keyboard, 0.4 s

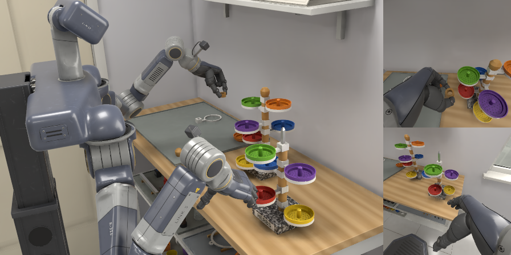R 37 558 915, -27 87 41, 91 9 42, 96, tips 15 -12 123, 21 106 124, 4 106 125, -13 107 122, -28 104 102. L 76 490 1541, 37 89 -29, -61 0 -79, 11, tips 16 -27 124, 15 -63 126, 6 -44 67, -10 -41 59, -22 -41 54. Base. Camera 1631, -3 37 93, 100 7 0

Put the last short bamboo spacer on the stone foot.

L> d33 r10 s89 e15 x11 thumb -1 1 0 index 0 -1 1
